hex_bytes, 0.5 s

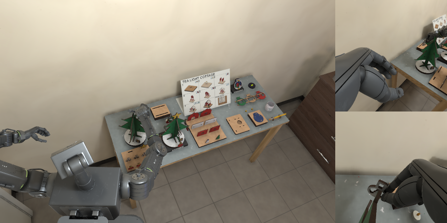R -116 1440 1051, -23 96 17, 27 -11 96, 0, tips 13 31 105, 14 43 105, 6 37 57, -8 35 50, -18 34 45. L -594 1217 695, 64 76 -6, -9 0 -100, 27, tips 13 -20 105, 18 -59 106, 4 -59 105, -10 -59 102, -23 -61 92. Base. Camera 2436, 4 80 59, 100 -5 0

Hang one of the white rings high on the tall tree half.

7E87BC7FF88B834810FE9800800800800800800800800800800800800800800800800800800800800800AAE800800800800800800800800800800800800800800800800800800
